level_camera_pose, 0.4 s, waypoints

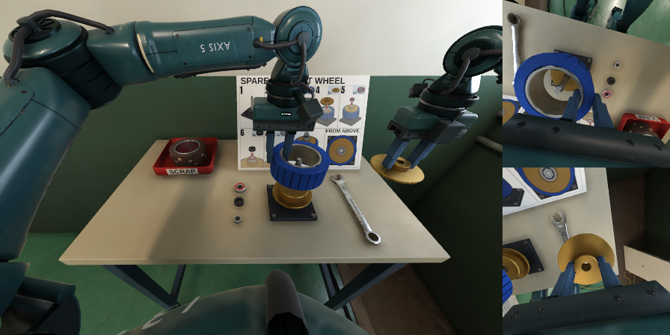R 340 238 301, 0 100 0, 100 0 0, 42. L 58 220 299, -1 100 -1, -100 -1 0, 23. Base. Head 8 40. Camera 382, 0 64 77, 100 0 0
R585559325500600500600500500042 L514555325499600499400499500023 B500500500 E500500

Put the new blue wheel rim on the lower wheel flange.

R585559325500600500600500500032 L514564325500600499400500500000
